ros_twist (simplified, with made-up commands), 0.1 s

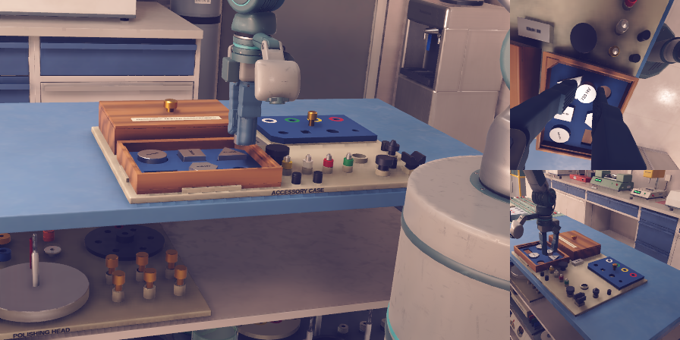R 348 396 78, 1 0 -100, -93 -37 0, 30. Base. Camera -906 343 455, 94 2 -33, 5 -100 8

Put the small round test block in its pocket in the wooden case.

twist: {linear: {x: -0.094, y: -0.007, z: -0.065}, angular: {x: -0.01, y: 0.00, z: 0.06}}
gripper: {position: 0.021}
cmd_vel: {linear: {x: 0.000, y: 0.000}, angular: {z: 0.00}}
